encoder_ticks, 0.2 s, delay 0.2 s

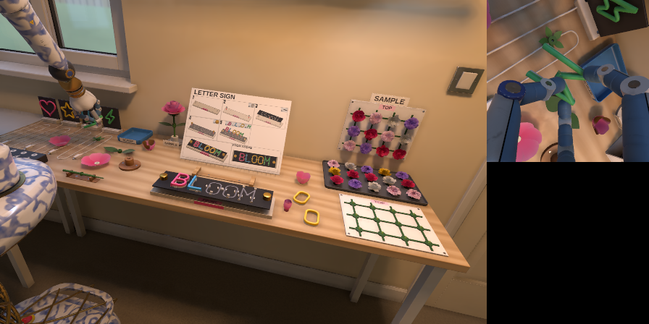R joints -12 22 -3 124 24 3 42, 551 78 126, 50 8 -86, 50 -84 21, 31, tips 0 -12 142, 28 12 146, -26 10 145. Torso joints 516. Base. Camera -346 -711 550, 86 15 -48, 21 -97 8
1916,2302,2014,3463,2319,2085,2528,31,0,-12,142,28,12,146,-26,10,145,516,0,0,2048

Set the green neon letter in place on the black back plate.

1963,2249,1954,3537,2150,2078,2352,16,0,-11,142,14,8,141,-15,8,141,516,0,0,2048
